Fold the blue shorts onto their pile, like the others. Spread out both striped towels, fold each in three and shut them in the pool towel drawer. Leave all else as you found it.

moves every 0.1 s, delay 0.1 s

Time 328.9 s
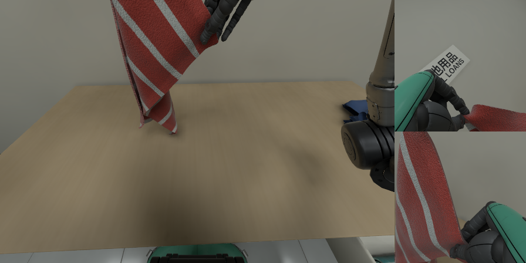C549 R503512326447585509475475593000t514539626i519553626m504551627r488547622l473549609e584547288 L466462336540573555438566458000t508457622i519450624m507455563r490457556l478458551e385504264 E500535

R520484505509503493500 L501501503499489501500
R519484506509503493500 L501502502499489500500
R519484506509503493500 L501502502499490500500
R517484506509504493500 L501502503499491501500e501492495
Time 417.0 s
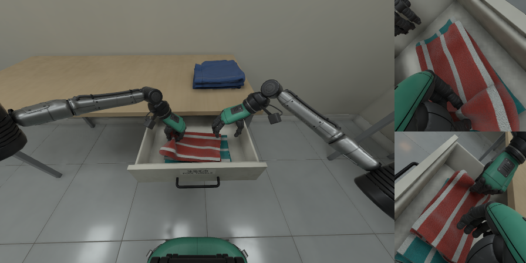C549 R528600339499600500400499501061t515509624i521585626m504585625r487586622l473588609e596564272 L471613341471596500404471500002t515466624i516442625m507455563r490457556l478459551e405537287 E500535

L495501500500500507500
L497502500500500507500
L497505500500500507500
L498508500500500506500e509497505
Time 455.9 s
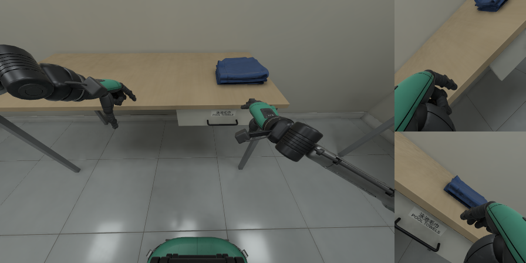C549 R543581338499588547498453588096t515488623i521606624m504606625r487607622l473601604e612567244 L440566335504599514477514404072t515512623i515395623m506456574r490460566l479461559e371528244 E500535

hold
hold
hold
hold
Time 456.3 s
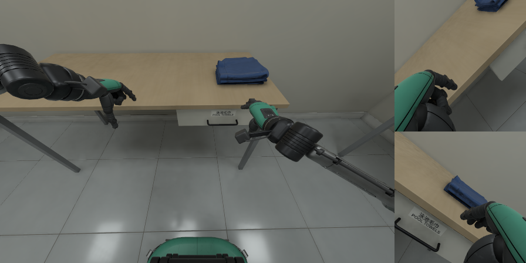C549 R543581338499588547498453588096t515488623i521606624m504606625r487607622l473601604e612567244 L440566335504599514477514404072t515512623i515395623m506456574r490460566l479461559e371528245 E500535

hold
hold
hold
hold
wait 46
done
